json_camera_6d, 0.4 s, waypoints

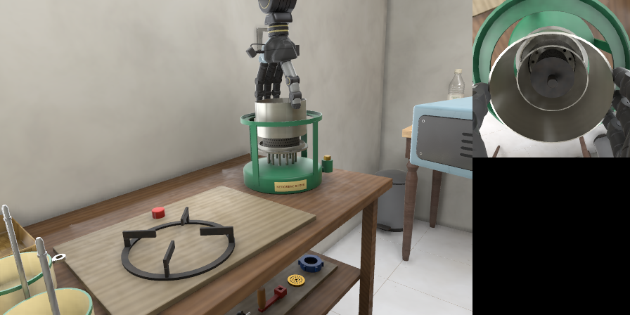R 131 -174 1005, 6 96 26, -37 -21 90, 147, tips 0 -86 177, 30 80 179, 0 85 178, -30 80 179. Camera 358, -6 -96 -26
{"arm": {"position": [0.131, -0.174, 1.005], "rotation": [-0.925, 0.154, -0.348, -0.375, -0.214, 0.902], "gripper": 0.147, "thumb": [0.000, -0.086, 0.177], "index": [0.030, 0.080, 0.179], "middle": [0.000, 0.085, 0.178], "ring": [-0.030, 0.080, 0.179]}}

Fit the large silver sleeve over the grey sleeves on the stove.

{"arm": {"position": [0.134, -0.138, 1.014], "rotation": [-0.925, 0.153, -0.348, -0.375, -0.218, 0.901], "gripper": 0.133, "thumb": [0.000, -0.076, 0.179], "index": [0.030, 0.077, 0.181], "middle": [0.000, 0.073, 0.181], "ring": [-0.030, 0.077, 0.181]}}
